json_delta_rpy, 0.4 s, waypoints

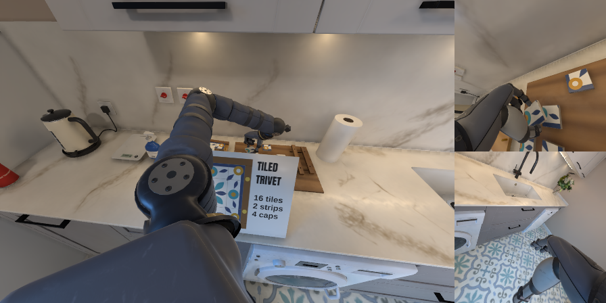R 425 -438 278, 0 0 -100, 100 0 0, 96, tips 15 -12 123, 21 106 124, 4 106 125, -13 107 122, -28 104 102. L 444 568 62, -21 -1 -98, 3 -100 0, 27, tips 15 -18 125, 15 -75 125, 6 -43 64, -10 -41 57, -22 -41 52. Base. Head 66 43. Camera 84 76 601, 30 67 -68, 91 -41 0

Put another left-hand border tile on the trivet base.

{"right": {"position": {"x": -0.4, "y": 0.0, "z": 0.1}}, "left": {"position": {"x": -62.6, "y": 35.7, "z": -0.1}, "rotation": {"roll": 0.4, "pitch": 0.1, "yaw": 24.9}, "grip": 0.12, "thumb": {"thumb_x": 1.3, "thumb_y": -15.8, "thumb_z": -3.0}, "index": {"index_x": 1.7, "index_y": 15.5, "index_z": -2.8}, "middle": {"middle_x": 0.0, "middle_y": -1.0, "middle_z": -0.8}, "ring": {"ring_x": 0.0, "ring_y": -1.0, "ring_z": -0.9}, "little": {"little_x": 0.0, "little_y": -1.0, "little_z": -0.9}}}
